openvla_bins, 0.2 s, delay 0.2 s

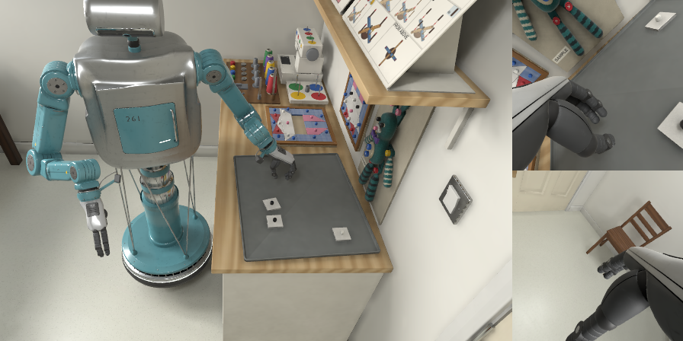R -477 211 1127, -6 74 67, 30 65 -69, 96, tips 15 -12 123, 21 106 124, 4 106 125. L 96 20 1354, -6 74 67, -99 5 -14, 27, tips 15 -26 124, 24 -68 125, 7 -68 125. Base. Camera 986, 6 -74 -67

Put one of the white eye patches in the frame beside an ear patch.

128 128 128 128 128 128 255 128 128 128 128 128 128 128 128 128 118 149 115 128 133 133 73 128 128 128 128 128 128 128 128 128 128 128 128
